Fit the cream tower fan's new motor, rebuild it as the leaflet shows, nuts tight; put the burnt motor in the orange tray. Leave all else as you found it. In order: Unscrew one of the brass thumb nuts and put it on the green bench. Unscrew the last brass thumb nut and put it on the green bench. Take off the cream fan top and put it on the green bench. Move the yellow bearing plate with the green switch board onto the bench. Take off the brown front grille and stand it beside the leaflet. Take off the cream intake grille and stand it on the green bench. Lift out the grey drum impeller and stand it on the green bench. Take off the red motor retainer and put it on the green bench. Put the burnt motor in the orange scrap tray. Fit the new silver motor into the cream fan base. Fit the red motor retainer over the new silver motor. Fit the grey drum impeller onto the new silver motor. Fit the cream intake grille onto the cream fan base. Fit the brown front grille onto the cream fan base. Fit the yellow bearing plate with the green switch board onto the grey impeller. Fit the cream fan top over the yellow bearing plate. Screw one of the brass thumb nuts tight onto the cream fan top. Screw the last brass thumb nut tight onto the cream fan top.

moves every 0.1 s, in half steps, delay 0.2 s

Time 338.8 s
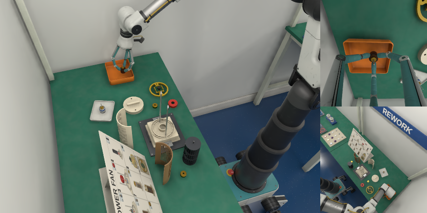C551 R454736499485599493483491402022t500482699i515509699m485509699e545616514

R504510499
hold
hold
hold
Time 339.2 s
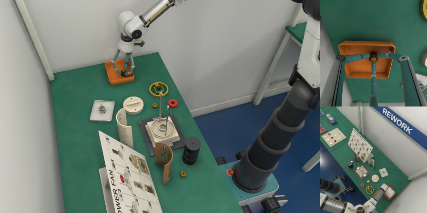C551 R454740499485599493483491402022t500482699i515509699m485509699e544619512

Rt500507498i490494497m510493497
Rt500499500i500500501m500500501
Ri501500500m499501500
Rt500499500i501500500
